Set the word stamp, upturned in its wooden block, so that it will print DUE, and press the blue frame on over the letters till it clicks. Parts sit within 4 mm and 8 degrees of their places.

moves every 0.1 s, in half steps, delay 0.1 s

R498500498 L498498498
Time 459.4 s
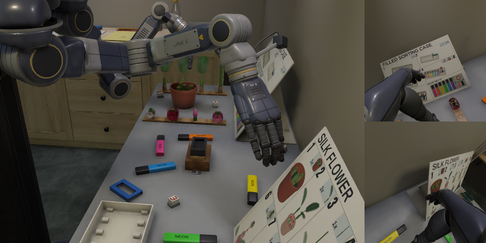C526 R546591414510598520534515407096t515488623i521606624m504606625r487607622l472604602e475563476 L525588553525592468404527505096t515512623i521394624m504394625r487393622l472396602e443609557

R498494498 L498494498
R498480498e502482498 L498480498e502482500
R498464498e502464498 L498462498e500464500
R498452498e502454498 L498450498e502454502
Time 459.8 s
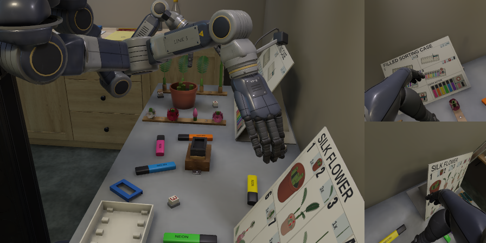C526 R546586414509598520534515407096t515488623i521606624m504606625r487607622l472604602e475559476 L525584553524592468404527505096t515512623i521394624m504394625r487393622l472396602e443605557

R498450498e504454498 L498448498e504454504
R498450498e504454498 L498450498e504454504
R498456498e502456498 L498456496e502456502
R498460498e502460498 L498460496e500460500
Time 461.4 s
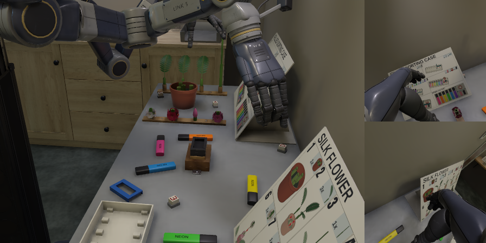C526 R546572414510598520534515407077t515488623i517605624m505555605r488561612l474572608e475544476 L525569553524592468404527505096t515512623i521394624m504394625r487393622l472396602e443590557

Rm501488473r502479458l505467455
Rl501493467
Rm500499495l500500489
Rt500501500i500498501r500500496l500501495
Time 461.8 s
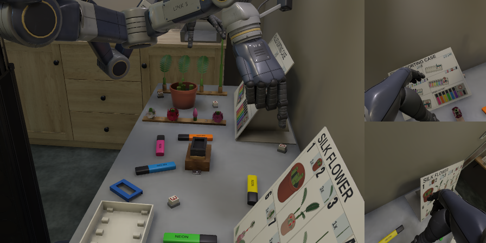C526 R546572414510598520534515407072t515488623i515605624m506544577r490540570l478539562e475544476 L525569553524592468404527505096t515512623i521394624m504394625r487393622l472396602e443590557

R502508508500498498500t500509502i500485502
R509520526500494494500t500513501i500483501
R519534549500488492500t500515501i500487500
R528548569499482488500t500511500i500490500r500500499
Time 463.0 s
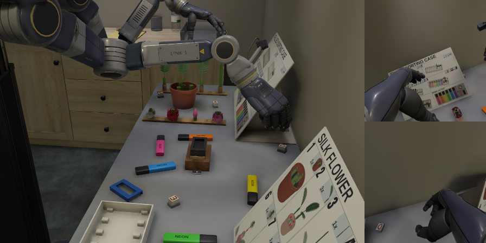C526 R566606462527592528568502427025t515518625i515573625m506544574r490541566l479540559e456566477 L525569553524592468404527505096t515512623i521394624m504394625r487393622l472396602e443590557

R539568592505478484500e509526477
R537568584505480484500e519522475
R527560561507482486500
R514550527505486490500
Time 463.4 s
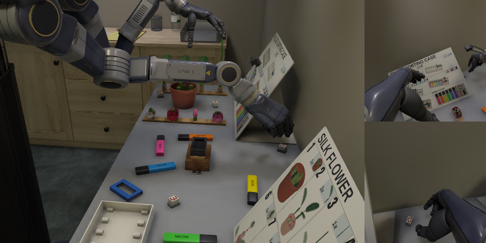C526 R574621480532588536579497438025t515519624i515574626m506544574r490541566l479540560e458571472 L525569553524592468404527505096t515512623i521394624m504394625r487393622l472396602e443590557

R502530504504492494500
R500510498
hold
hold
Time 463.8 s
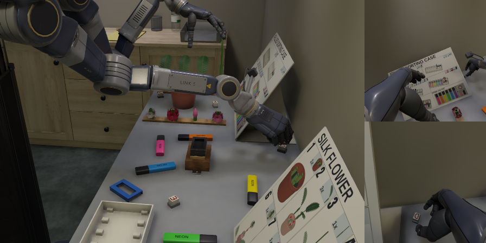C526 R574625481533586538581496441025t515519624i515574626m506544574r490541566l479540560e458573471 L525569553524592468404527505096t515512623i521394624m504394625r487393622l472396602e443590557

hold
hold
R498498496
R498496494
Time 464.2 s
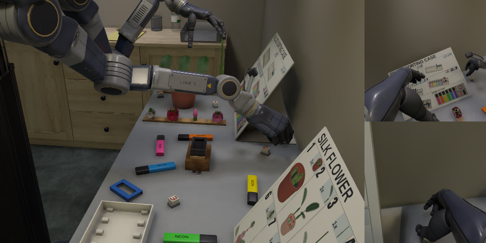C526 R575625481533586538581496441025t515519624i515574626m506544574r490541566l479540560e458573471 L525569553524592468404527505096t515512623i521394624m504394625r487393622l472396602e443590557

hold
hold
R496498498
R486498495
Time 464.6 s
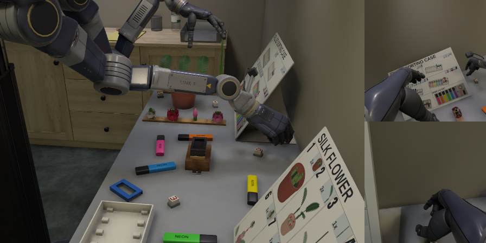C526 R574625481533586538581496441025t515519624i515574626m506544574r490541566l479540560e458573471 L525569553524592468404527505096t515512623i521394624m504394625r487393622l472396602e443590557

R471498490498498502500
R453496485494496502500
R439498483494496502500
R447498485496498502500e454514505
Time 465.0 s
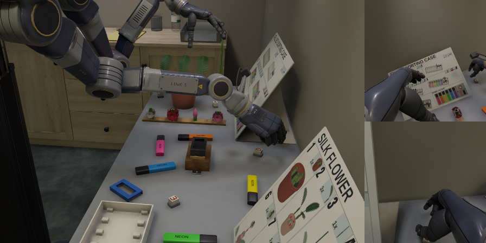C526 R565625478531588536582495443025t515519624i515574626m506544574r490541566l479540560e449577471 L525569553524592468404527505096t515512623i521394624m504394625r487393622l472396602e443590557

R463498488496498502500
R482500493
R494502496500500502500
R498500498
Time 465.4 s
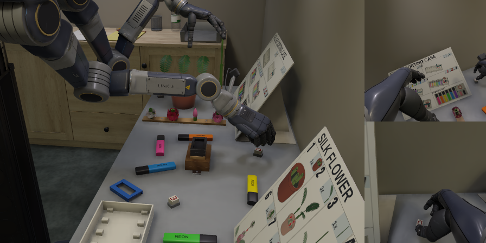C526 R560625477529589535582495443025t515519624i515574626m506544574r490541566l479540560e444578472 L525569553524592468404527505096t515512623i521394624m504394625r487393622l472396602e443590557

hold
hold
R490500497500498500500
R484504495
R480506495500496500500
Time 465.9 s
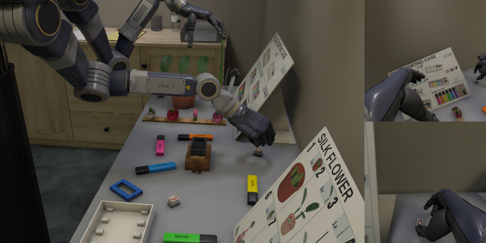C526 R559625477529589535583495444025t515519624i515574626m506544574r490541566l479540560e443579471 L525569553524592468404527505096t515512623i521394624m504394625r487393622l472396602e443590557

R480504495
R488502495500498500500
hold
hold
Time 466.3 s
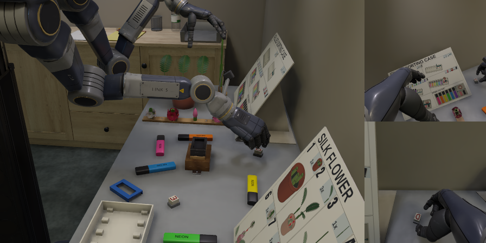C526 R556626476528589536584495446025t515519624i515574626m506544574r490541566l479540560e441580470 L525569553524592468404527505096t515512623i521394624m504394625r487393622l472396602e443590557

hold
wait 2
R496498498
R496500500
hold
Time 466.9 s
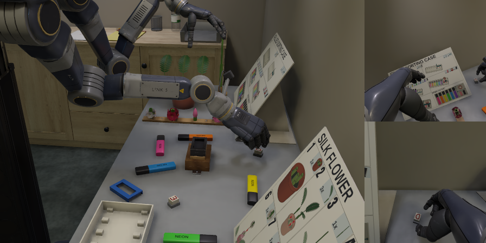C526 R556626476528589536584495446025t515519624i515574626m506544574r490541566l479540560e440580470 L525569553524592468404527505096t515512623i521394624m504394625r487393622l472396602e443590557

hold
hold
R508512502t500502500i500497500
R516528505500498500500t500507499i501493499m500500498r500500498l500500499
R516532507t500505500i500494500m501500500r500499500l500499500
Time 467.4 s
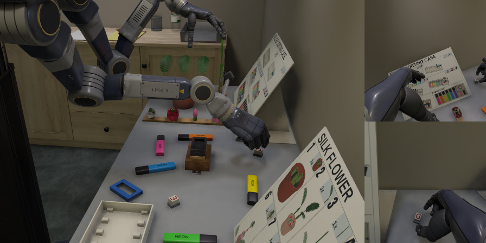C526 R557628477528589536584496446023t515520624i515573626m506543574r490541566l479540560e443580470 L525569553525592468404527505096t515512623i521394624m504394625r487393622l472396602e443590557

R510528507t500504500i500495500m500500501
R504516504t499502500i499496500r500500501
R500506500t500503500i500495500
Rt500503500i500495500
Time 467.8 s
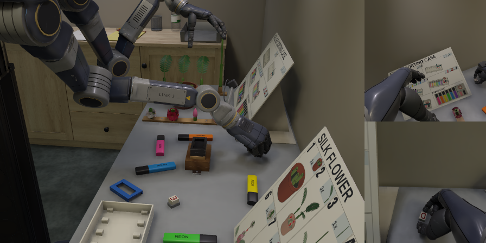C526 R560633479528589536584496446015t515525624i515566625m506543574r490540566l479539560e445581469 L525569553524592468404527505096t515512623i521394624m504394625r487393622l472396602e443590557

Rt500503500i500495500
Rt500504500i501494500
Ri501494500
Rt500501500i500498499
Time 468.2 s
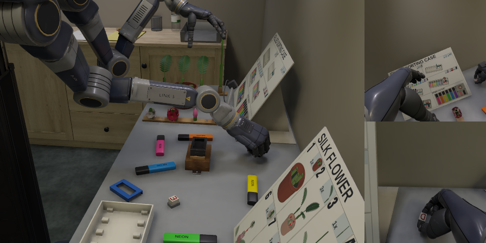C526 R560634478528589536584495446009t515529624i516561626m506543575r490540566l479539560e445581469 L525569553524592468404527505096t515512623i521394624m504394625r487393622l472396602e443590557

Rt500505499i500495498m500500498r500500499l500501499
R498496498t500508498i501492497m500500497r500500497l501500497
R498484498
R500466498t501509498i501491498m500500497r500500497l501500497
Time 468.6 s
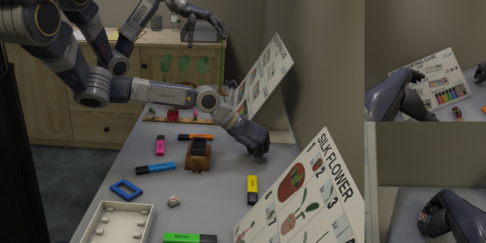C526 R560633478528589536584496446008t515529624i516560625m506544572r490540564l479539558e445580469 L525569553524592468404527505096t515512623i521394624m504394625r487393622l472396602e443590557

R500438498m500500497r500500497l501500497
R498414500m500500497r500500497e499474526
R498404500m500500497r500500497l500500498e502468530
R498408498e505468526
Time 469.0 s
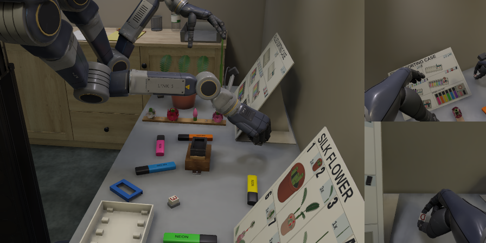C526 R560619479528589536584495446007t515529624i516559626m506544569r490540561l479539555e444576474 L525569553524592468404527505096t515512623i521394624m504394625r487393622l472396602e443590557

R498428498i501492497m500500497r500501497l500501498e507474518
R498454498e505482512
R500478498m500500497l500501498
hold
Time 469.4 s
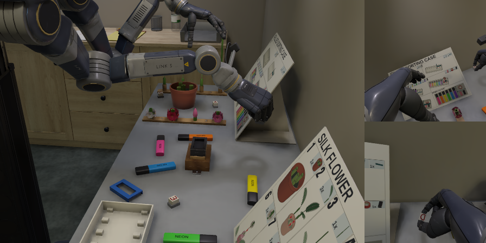C526 R560605479528589536584495446008t515529624i516559625m506544566r490540558l479540552e445572477 L525569553524592468404527505096t515512623i521394624m504394625r487393622l472396602e443590557

Ri501493498m500500497r499501499l500501499
hold
B499500500
Rm500501499r500501499l500501499 B493499496
